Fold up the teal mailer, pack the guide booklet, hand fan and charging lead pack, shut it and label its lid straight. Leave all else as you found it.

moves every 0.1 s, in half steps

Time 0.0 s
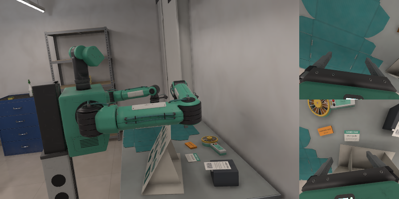C512 R535610580500600500525500403110e532564488 L500627678500600501524501403110e413583707

R500498497500500500482 L498498499500500500482
R500490497 L502490497
R497478498500500500460 L508476493500500500460
R497460498500500500463 L514460491500500500463
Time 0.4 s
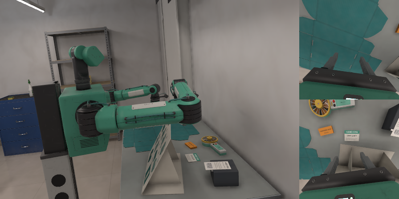C512 R535607580500600500525500403060e532563488 L501624677500600500524500403060e414583707

R498446496500500500460 L520444490500500500460
R500438497500500500464 L523436490500500500464
R498436499500500500466 L524434488501500498466
R497444498e496462505 L523444490e540484493
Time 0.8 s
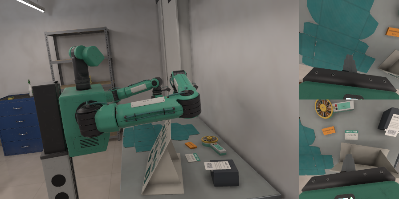C512 R535594581500600500525500403000e531557489 L507612676500600500525500403000e421582706

R497456498e494454501 L517456490e531476496
R498472496e496462499 L509472494e521480498
Le511490498
hold
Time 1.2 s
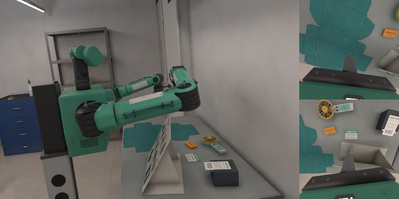C512 R535590580500600499525499403000e530549489 L509607675500600501525500403000e425578706

hold
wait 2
R498498496 L496496495
R496496495 L496494495
hold
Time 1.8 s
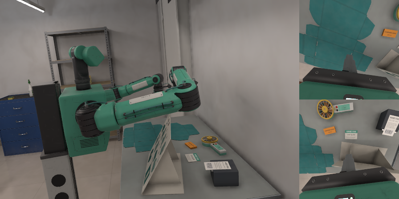C512 R535590580500600499525500403000e530550488 L508607675500600501525500403000e425578706

hold
hold
hold
B499504500
B497510500
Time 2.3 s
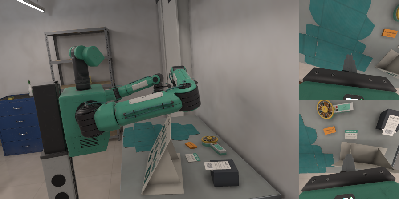C512 R535590580500600500525500403000e530549489 L508607675500600501525501403000e425578706

B495516499
B494523499
B492530499
B491536498
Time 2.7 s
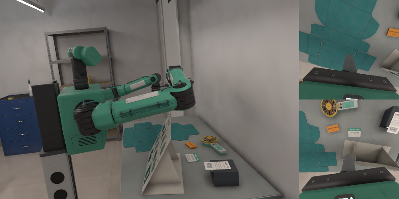C512 R530589588500600500525500403000e525549497 L504607683500600501524501403000e420578715

B489541498
B487546498
B486551498
L497498498 B485556497
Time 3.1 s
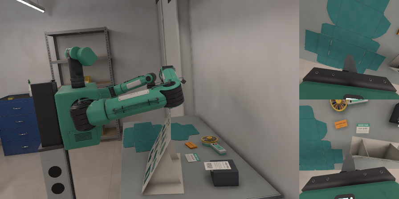C512 R521589604500600500524500403000e515549513 L495607699500600501524501403000e412578732

B484560497
B483564497
B482567497
B481569497
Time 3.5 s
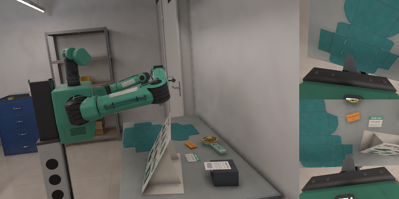C512 R508589628500600500523500403000e501549536 L483607723500600501523501403000e400578756

B481571497
B481572497
B481572497
B481572497
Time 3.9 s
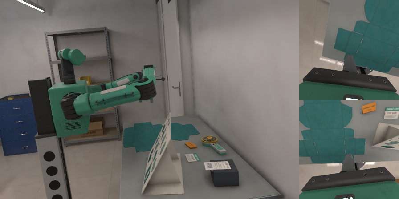C512 R493589654500600499522499402000e486549563 L469607750501600500522500402000e387578783

B481572496
B481570496
B482567497
B482566498
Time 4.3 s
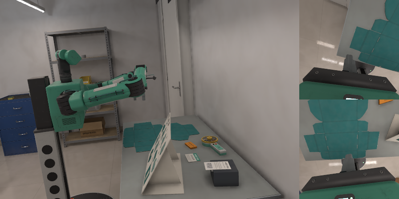C512 R479589680500600499521499402000e471549589 L456607776501600500521500402000e374578810

B483562497
B484558497
B485555498
B487550498
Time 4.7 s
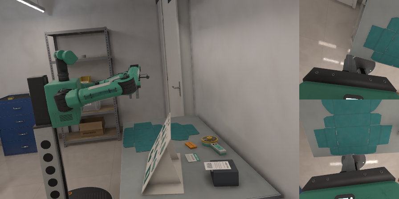C512 R467589702500600499520499402000e459550611 L445607798501600500520500402000e363578833

B488544498
B490539498
B491533499
B493527499
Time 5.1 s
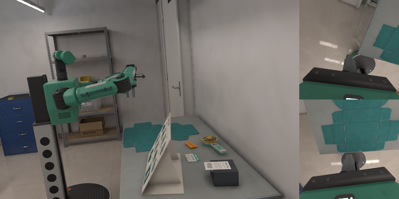C512 R460589716500600499520499402000e450550626 L438607811501600500520500402000e356578848

B494520499
B496514499
B498507500
hold
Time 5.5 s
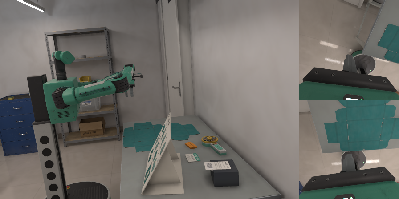C512 R457589723500600499520499402000e447550631 L435607819501600500520500402000e354578854

hold
hold
hold
hold
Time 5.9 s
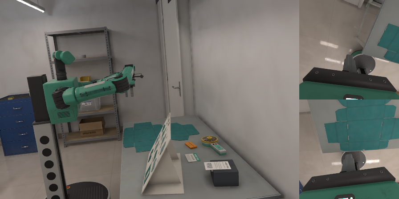C512 R457589723500600500520500402000e447549632 L435607818500600501520500402000e353578854

hold
R496500499503502502500
R489502504505506506500e500502500
R483502512510508510500e500498500
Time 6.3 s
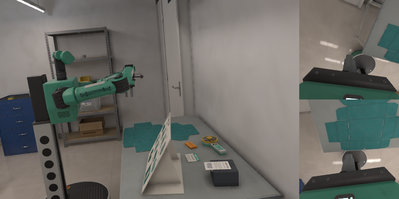C512 R456590723498600501518502402000e447550631 L435607819500600501520500402000e353578854

R476500519512512514500e500498497
R469502524516518519500e500498497
R464500531519522524500e499500494
R460494537523526530500e499498494
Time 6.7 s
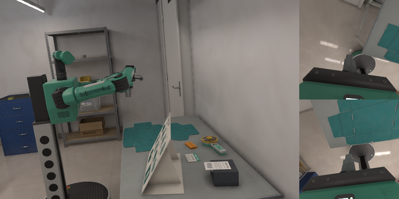C512 R450590729485598513505514401000e447549630 L435607819500600501520500402000e353578854

R456488542524532535500e500502493
R455480546523538542500e499498492
R457472550524544548500e499498492
R464462555525550554500e498498489
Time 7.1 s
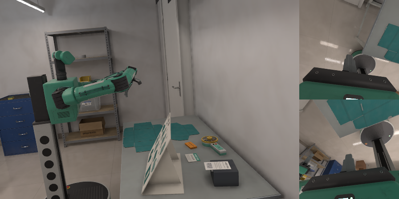C512 R441587739464586535472526408000e447548628 L435607819500600501520500402000e353578854

R471450558523554560500e500502487
R483442560521560568500e500502487
R500434560519564574500e498500486
R521426556516570582500e498500483
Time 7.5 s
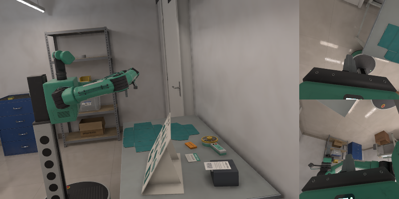C512 R438576752451558565427513433000e446547625 L435607818500600501520500402000e353578854

R544424551514574588500e498500483
R570428543513576592500e498498483
R596440532511578596500e498500483
R621452516510580603500e498500483
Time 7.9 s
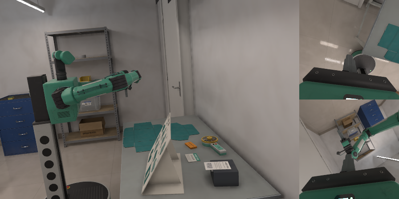C512 R452562762469523592411459480000e445545621 L435607819501600501520500402000e353578854

R638472499510582607500e496498479
R651496478508584609500
R655520456508584609500
R654546435510586607500
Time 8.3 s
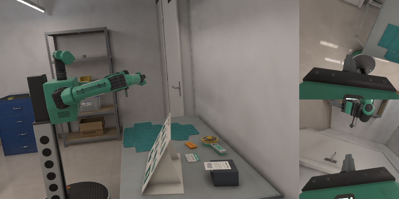C512 R483560759516511598467407516000e444544617 L435607819501600501520500402000e353578854

R645570414509588604500e494496481
R631588388510590603500e496500482
R615594364510594597500
R601592338509596592500
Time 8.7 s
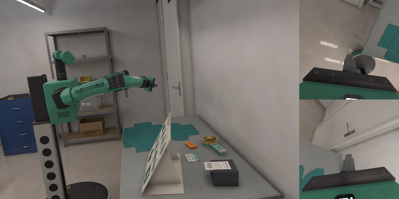C512 R511577738558534574547412503000e443544612 L435607819500600501520500402000e353578854

R582582317510596583500e488492463
R560570307511594576500e484490458
R533560310508590569500e482492457
R506554319506584565500e484500458
